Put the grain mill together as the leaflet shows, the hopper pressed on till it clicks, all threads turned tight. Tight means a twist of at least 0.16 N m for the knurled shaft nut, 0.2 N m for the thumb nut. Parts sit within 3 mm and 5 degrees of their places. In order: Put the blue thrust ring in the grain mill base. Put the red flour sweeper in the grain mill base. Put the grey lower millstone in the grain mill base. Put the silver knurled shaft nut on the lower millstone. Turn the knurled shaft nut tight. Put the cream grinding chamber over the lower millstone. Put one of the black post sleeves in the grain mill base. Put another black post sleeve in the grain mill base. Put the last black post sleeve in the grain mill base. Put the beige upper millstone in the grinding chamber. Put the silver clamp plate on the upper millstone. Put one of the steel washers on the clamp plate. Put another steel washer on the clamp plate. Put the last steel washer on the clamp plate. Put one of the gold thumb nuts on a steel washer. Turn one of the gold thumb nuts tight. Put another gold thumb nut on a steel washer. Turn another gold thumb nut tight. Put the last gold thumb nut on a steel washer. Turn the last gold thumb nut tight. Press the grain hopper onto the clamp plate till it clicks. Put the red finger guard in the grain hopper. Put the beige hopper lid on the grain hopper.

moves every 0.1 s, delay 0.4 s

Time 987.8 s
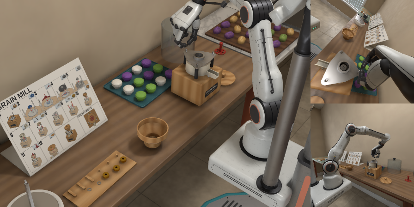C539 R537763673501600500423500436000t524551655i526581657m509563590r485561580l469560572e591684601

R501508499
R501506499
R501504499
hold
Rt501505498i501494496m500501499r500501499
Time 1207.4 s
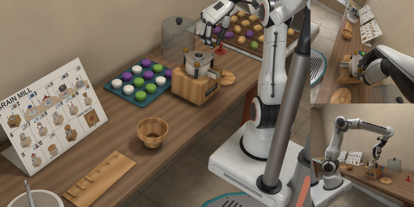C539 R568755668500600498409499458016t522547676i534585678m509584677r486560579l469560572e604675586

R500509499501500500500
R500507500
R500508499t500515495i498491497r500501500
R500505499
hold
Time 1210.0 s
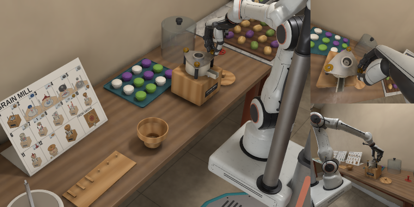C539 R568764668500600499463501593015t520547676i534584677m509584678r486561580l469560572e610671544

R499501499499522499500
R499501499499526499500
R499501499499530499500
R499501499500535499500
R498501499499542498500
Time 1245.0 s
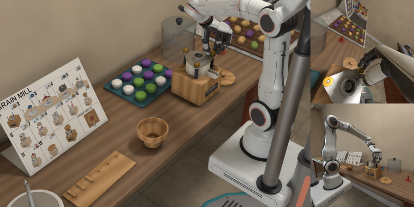C539 R567766668501600497575501566026t521543676i534590678m509590678r486556593l470555584e602670563

R499499499501525500500t500506498i499497499m500498499r500500498l500500499
R499500500500541499500t501514496i498493497m500494497r500500496l500501497
R500500501500549499500t503520494i498489497m500489496r500500496l501501496
R500500501500553499500i498489496m500491496r500500496l501501496
R500500501499555498500t503520494i498489497r500500496l501501497
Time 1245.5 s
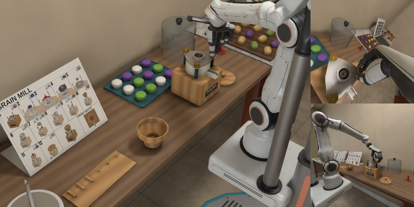C539 R568766668501600498533501594019t521546677i534586679m509586678r486557594l470555584e610670550

R500500502498555498500r500500496l501501497
R500500502498552499500r500501496l500501497
R501500502499545499500r499501496l500501497
R501500501499534499500t502512497i499494498m500495498r500500499l500500499
R501499501499517500500t500502500i500499500m500499500r500499502l501499501
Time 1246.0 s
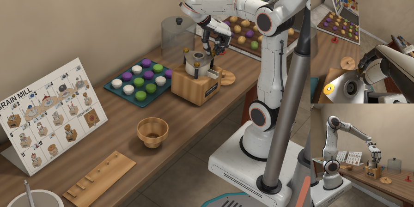C539 R567765668500600500597500524016t521548676i534586678m509584677r486557588l470557579e592673577

R502499500499499500500t500499500i500501500m500501500
R502500500499482500500t501498500i500501500l500500502
R501500500500468501500t501498499i500502499m500502499l500500501
R501499499500456501500t500498500i500503500m500502500
R501499498500450501500t499498500m500502500
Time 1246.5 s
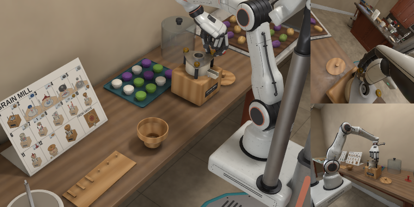C539 R567765668501600499594499466018t520547677i534587679m509586678r486557586l470557577e586679589

R501499497501447501500t499498500
R501499497501446501500
R501499497501448501500
R501499498502452501500t500502501i500495500m500497501r499500507l500498507
R501499498502459502500t500503501i500494500m500496501
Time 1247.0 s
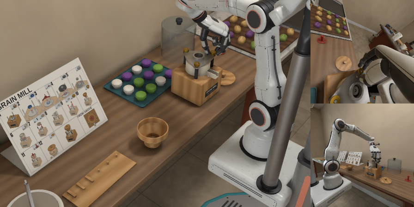C539 R567766668501600497593501537024t522544676i534590678m509588678r486557587l470557578e597671569

R501499499502474502500t500504501i500494500m500495500
R501499500502498501500t500505500i499499499m500499499
R500500499501521500500t500506498i499495498m500497498l501501500
R500500500500538500500t501513495i498491497m500493497r500501497l501501497
R500500501500548499500t502520493i498487496m500489496r500500496l501501496
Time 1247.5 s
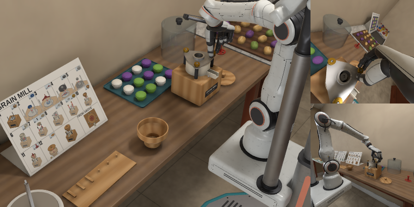C539 R568766668502600498531502595020t522545677i534586679m509586679r486557593l469555584e610670550

R499499501500553499500t502521493r500500496
R499499501499554499500r500500496l501501496
R500499502499554499500m499491496r500501496
R500499502499552499500t504520493r500501496l501501497
R500499502498548499500r500501496l500501497
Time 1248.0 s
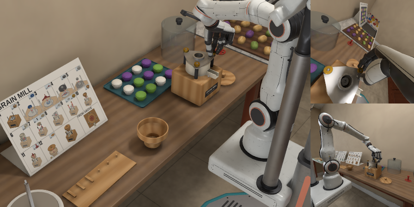C539 R568766668500600499577500564016t521547676i534585678m509584678r486557590l470556581e600670565

R501499501498538499500t503514496i498492498m500494498r500500498
R501499501499520500500t500504499i499498499m500498499r500500501l500500501
R501499500499503500500t500499500i500501500m500501500r500500503
R501499500500486500500t500498500r500500502
R501499500500471501500t500498500i500501500m500502500l501499501
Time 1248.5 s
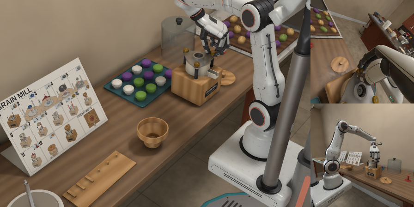C539 R567766668501600499597499476015t520548676i535585678m508584678r486558584l470558576e586678588

R501499499500458501500t500498500i500502500m500502500
R501499498500451501500t500497500i500503500m500502499
R501499497500447501500t499497500m500502499
R501499497501446501500
R501499498502448501500t499498500
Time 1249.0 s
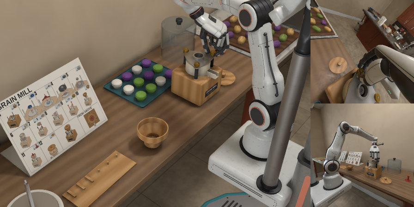C539 R567766668500600498600499495020t520545676i534586678m508587678r486557587l470557578e590675580

R501499498502451501500t501501501i499496500m500498501r500500507l500499506
R501499498501457502500t501504501i499494500m500496501
R502499498501469502500i499494499
R502499499502493501500t500505500i500499500
R501499499501517500500t500501499i500497499
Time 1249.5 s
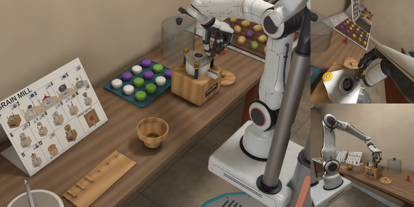C539 R567766668502600497559501580026t520542676i534589678m508589677r486557587l470557579e607670556

R499500500500536500500t501508498i499493498m500496498r500500499l501500499
R500500501500547499500t502515495i498488496m500492496r500500496l501500496
R500500501500552499500t503521493i497486495m500490495
R500500501500554498500i497487496r500500496l501501496
R500499502499554498500m500492497r500500496l501501496
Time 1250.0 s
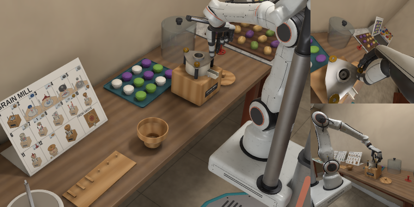C539 R568765668501600498545501589019t521546677i535587679m508586678r486557594l470556584e607670554

R500499502498553499500m500493497r500500496
R501500502499548499500r500501496l500501497
R501500501499540499500t503517495i498490496m500494497
R501499501499525500500t501506499i499496499m500497499r500500501l501500500
Rt501500500i500501500m500501500l500499502
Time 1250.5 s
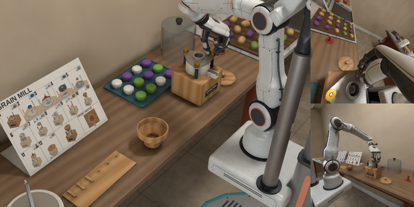C539 R567765668501600500597499523015t521547676i534585678m509583677r486557588l470557579e593673574

Rt501498500i500501500
Rt501498500i500502500m500501500r500500501l500500501
Rt501498500i500502500m500502500
Rt501497500i500503500m500503500
Rm500503499
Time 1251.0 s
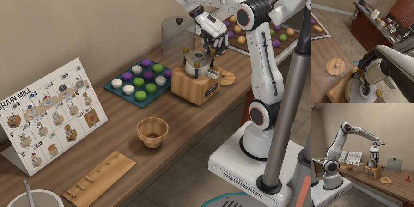C539 R567765668501600499594499465017t519546676i535585679m509585678r487557586l470557577e586679589

Rt500500499
Rt500501500i499502500m500501500r500500502l500499502
Rr499500503
Rt501500501l500500502
Rr499500503l500500502
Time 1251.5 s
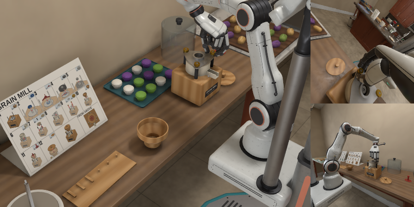C539 R567765668501600499594499465025t521542676i535589679m509589677r487557587l470557578e586679590

Ri500500499r500500503l500500502
Rr500500503l500500502
R501500499500492500500t500499500l501500502
R500500499500481500500
R500500498500469501500t500499500l501499501
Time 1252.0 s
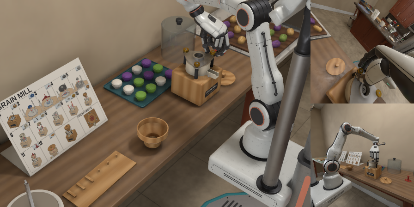C539 R567765668501600499594499465026t521543677i534591678m509590677r486557591l469556582e586679590

R500500498500459501500
R501500497500454500500
R501499497501453500500i500501500r500500501l500500501
R500500498501457501500t499504500i500496500m500496500
R500500498501463501500i500496500
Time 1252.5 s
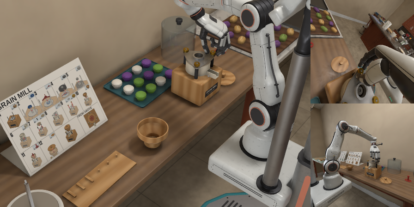C539 R567766668500600498600500508025t522544677i534591678m509590677r486557593l470555584e590674579

R501499498501482500500t499504500m500496500
R501500499501508500500t499499500i500496500m500501500
R500500501501529500500t500506498i499498499m500498499r500500499
R500500501500541499500t502519494i498492497m499492497r500500496l501501497
R500500501500546499500t503529490i498488496m499487495l501501496
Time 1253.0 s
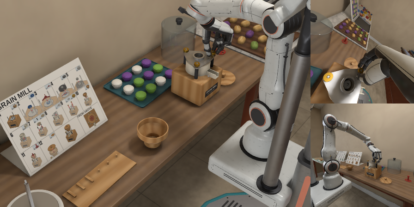C539 R567765668501600498573501569020t522546677i534588678m509587678r486557594l469555585e603670562

R500500501499548499500t505531489i498487496m499487494r500500496
R501500501499544499500i498487496m500486494r500500496l501501496
R501500501499539499500t507528490m500488495l500500498
R502500500499526500500t504513496i498494498m500494498r500500499
Rt501500500i500501500m499500500r500500503l500500502
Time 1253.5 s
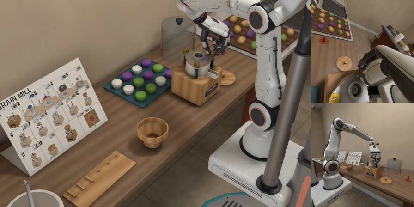C539 R567765668500600500599500512015t519549676i534586677m508585677r486557590l470556581e593673575

R502500499499494500500t502499500i500502500m500501500
R501500499499479500500t503499500i500502500r500500502
R501500499500464501500t502499500i500502500m500502500
R501499498500453501500t501499500i500502500
R501499498501448501500t500499500i500501500m500501499
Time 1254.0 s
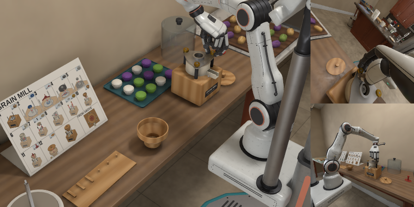C539 R567765668501600499594499467017t516548676i535586677m508586677r486557589l470557580e586679589

R501499498501448501500
R501499498501447501500
R501499498501449501500
R502499498502454502500
R502499498502461502500t499500499
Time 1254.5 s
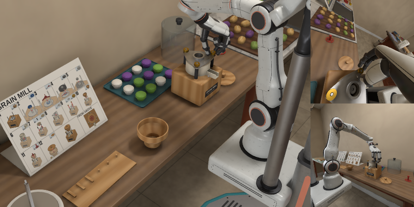C539 R567766668501600497586501552022t520545676i534589677m508588677r486557590l470557581e598671568

R502499499502474501500
R501499500502489501500
hold
hold
Rt501499501m500501501r500500501l500499502
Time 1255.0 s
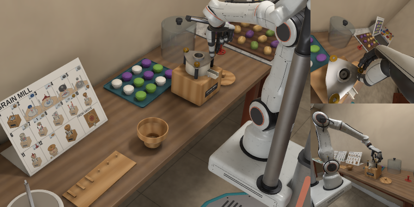C539 R568766667502600498528502596022t519546675i534589677m508588677r486557590l470557581e610670551

Rt502498501i499501500r500500502
Rr500500503l500500502
Ri500501501m501501501l501500502
Ri500501501
Rm500501500
hold
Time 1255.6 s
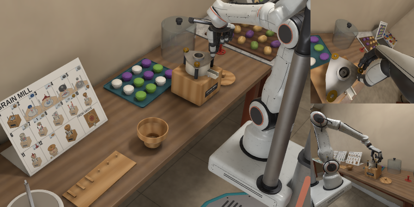C539 R568766668501600499523501597024t521544676i534589677m508589678r486557593l469556583e611670548

hold
Rt501503501i500494500m500495500
hold
R499500499t501504500i500494500m500495500
Ri500499500m500499500
Rt502516495i498491497m500492497r500501498l500500499
Rt503531489i497483494m499485493r500500496l500500496
Rt505542481i496477490m499479489r500500496
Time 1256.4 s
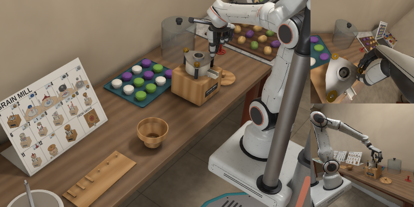C539 R568766668501600499523501597020t521545677i534587679m509587678r486557593l470556584e611670548

Rt505541482i496478491r500500496l501501496
Rt505541482i495478491m499479490r500500496l501501497
Rr499500496l501501497
R500499500500504500500r499501496l500501497
R501499500500512500500r500501496l500501497
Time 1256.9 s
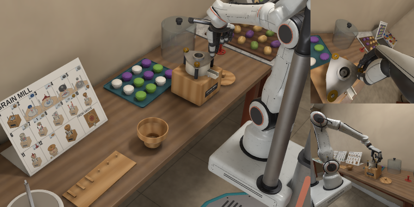C539 R567766667501600499523501597014t521549676i535584678m508585677r486557589l470556580e611670548

R501499500499518500500
R500500500499521499500r500501497l500501497
R501499500500521499500
R501499500500521499500r499502498l500501498
R502500500499520499500
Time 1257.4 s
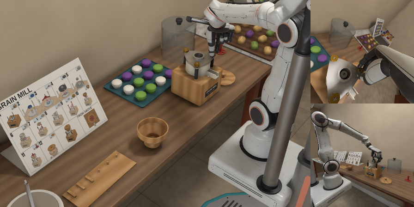C539 R567766668500600499538501592013t520550676i534584678m507585677r486558583l470558575e610670551

R502500499499520500500
R502499499499521500500t512541482r500502499
R502499499499521499500
R501499499499521499500t515541482m500478489
R501499500499520500500
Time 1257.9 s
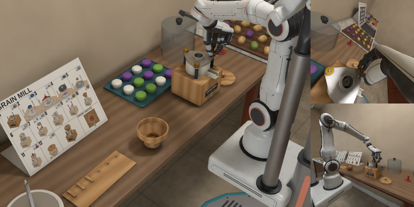C539 R567766668501600500570500572013t515550675i534582677m507586678r486559580l469559572e604670560

R501499500499520500500
R501499499499521500500t518540483
R500499499499521500500
R500499499499521500500t520540482
R500499499499516500500
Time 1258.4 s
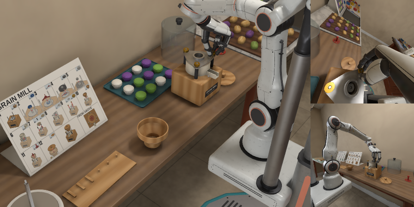C539 R567766668501600500591499541011t512550675i534582677m507584677r486561580l469559572e596672570

R500499499499508500500
R501499499t522540482i495479491m500478489
hold
Rt523540482
hold
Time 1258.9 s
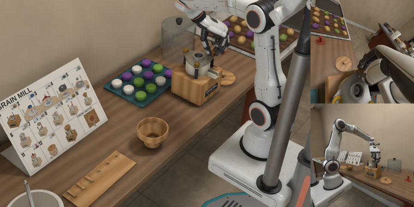C539 R567766668501600499599499513011t512551675i534582677m508585678r486561580l469559572e591674578

Rt524541482
hold
Rt526541481i494478491
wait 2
Rt514522493i497488496m499488495
Rt499500500i500499500m500499500
Rt499499500i500501500m500501500
